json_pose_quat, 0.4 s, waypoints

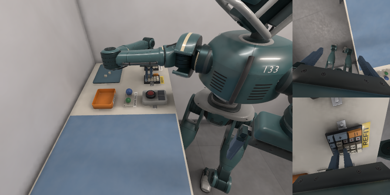R -70 -468 46, 13 8 -99, -49 87 0, 15. L 411 68 276, 0 0 -100, 0 -100 0, 110. Base. Camera 633 -68 586, -63 -39 -67, -50 87 -3
{"right": {"position": [-0.070, -0.468, 0.046], "rotation": [0.075, -0.255, 0.964, 0.020], "gripper": 0.015}, "left": {"position": [0.411, 0.068, 0.276], "rotation": [0.000, 1.000, 0.000, 0.000], "gripper": 0.110}, "base": [0.000, 0.000, 0.000]}

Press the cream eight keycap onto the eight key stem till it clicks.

{"right": {"rotation": [0.075, -0.251, 0.965, 0.020], "gripper": 0.020}}
